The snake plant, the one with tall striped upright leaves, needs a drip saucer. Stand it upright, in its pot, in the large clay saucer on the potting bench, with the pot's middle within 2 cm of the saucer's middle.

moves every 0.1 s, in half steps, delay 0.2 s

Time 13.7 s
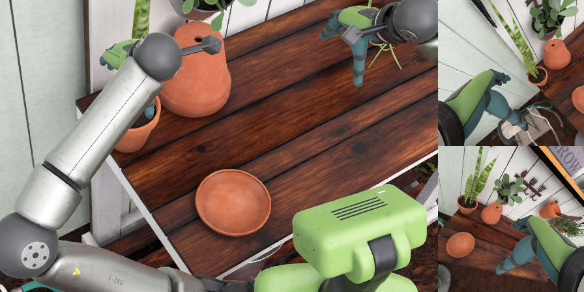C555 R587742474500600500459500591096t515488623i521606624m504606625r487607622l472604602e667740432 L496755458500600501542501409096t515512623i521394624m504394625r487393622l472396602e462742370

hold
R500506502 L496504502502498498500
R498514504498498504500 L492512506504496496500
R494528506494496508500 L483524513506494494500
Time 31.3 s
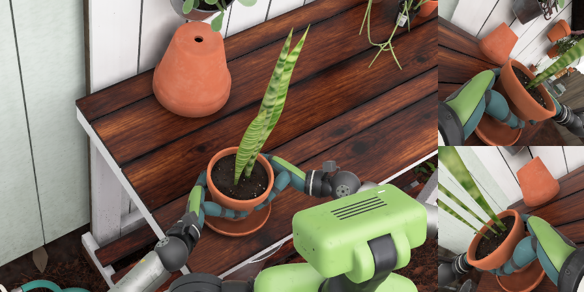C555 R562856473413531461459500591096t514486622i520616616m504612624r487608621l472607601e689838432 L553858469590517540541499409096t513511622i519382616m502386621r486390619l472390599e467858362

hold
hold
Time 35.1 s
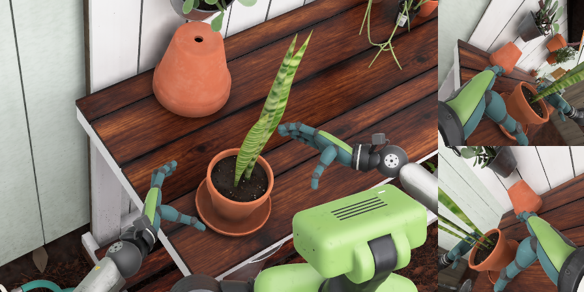C555 R586842484413531461459500591096t515464606i521630607m504631608r488630604l469625583e701834424 L529845458590517541541500409096t515536606i521370607m504370608r487369604l469375583e454831343

done
